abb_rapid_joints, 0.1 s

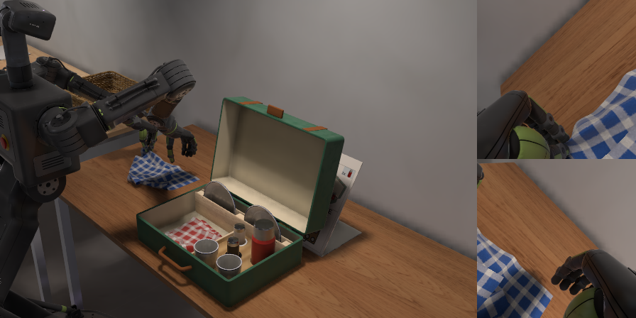R joints 112 16 -136 105 53 -42 101, 510 -48 108, -1 0 -100, 98 21 -1, 50, tips 15 14 124, 21 79 125, 4 80 125, -12 80 121, -27 82 109. L joints 81 44 -107 101 40 -53 75, 537 182 41, 0 1 -100, -100 8 0, 0, tips 15 -38 125, 22 -50 126, 4 -51 126, -13 -46 122, -28 -49 109. Torso joints 436. Base. Camera -541 -1508 1021, 60 65 -46, 74 -67 1
T_ROB_R: MoveAbsJ [112.1,16.0,-136.1,105.2,52.9,-41.8,100.8], vmax, fine, tool0;
T_ROB_R: g_MoveTo 50.3;
T_ROB_R: Set_thumb [14.7,14.1,124.4];
T_ROB_R: Set_index [21.2,79.1,125.3];
T_ROB_R: Set_middle [4.3,79.6,125.4];
T_ROB_R: Set_ring [-12.4,80.2,121.3];
T_ROB_R: Set_little [-27.2,81.8,109.4];
T_ROB_L: MoveAbsJ [80.8,44.1,-107.0,100.5,39.6,-52.7,74.8], vmax, fine, tool0;
T_ROB_L: g_MoveTo 0.0;
T_ROB_L: Set_thumb [15.5,-37.8,125.2];
T_ROB_L: Set_index [22.3,-49.8,125.6];
T_ROB_L: Set_middle [4.2,-50.5,126.2];
T_ROB_L: Set_ring [-12.6,-46.5,121.8];
T_ROB_L: Set_little [-27.9,-48.7,109.3];
Set_torso [435.7];
Set_base [0.0,0.0,0.0];

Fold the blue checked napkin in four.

T_ROB_R: MoveAbsJ [106.3,15.3,-132.2,101.1,51.2,-44.4,98.8], vmax, fine, tool0;
T_ROB_R: Set_thumb [14.8,14.1,124.4];
T_ROB_R: Set_index [20.9,78.6,125.4];
T_ROB_R: Set_middle [4.1,79.5,125.8];
T_ROB_R: Set_little [-27.1,82.0,109.4];
T_ROB_L: MoveAbsJ [80.9,47.3,-108.2,99.8,38.9,-51.1,75.4], vmax, fine, tool0;
T_ROB_L: Set_thumb [16.4,-58.7,117.4];
T_ROB_L: Set_index [19.9,-38.5,120.7];
T_ROB_L: Set_middle [3.9,-43.9,122.5];
T_ROB_L: Set_ring [-12.6,-46.4,121.8];
T_ROB_L: Set_little [-27.7,-49.5,109.3];
Set_torso [434.5];
Set_base [0.0,-0.2,0.0];
